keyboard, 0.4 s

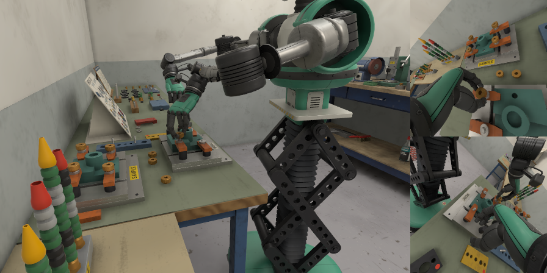R -111 250 1066, 1 100 -1, 40 -1 -92, 37, tips 15 21 124, 23 73 126, 6 73 125, -10 40 66, -22 39 60. L -91 272 808, 0 100 0, 65 0 76, 23, tips 16 -28 124, 24 -66 126, 6 -65 125, -10 -43 56, -22 -42 51. Base. Camera 381, 0 33 94, 100 1 0

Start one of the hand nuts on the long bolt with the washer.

L> f4 w1 x14
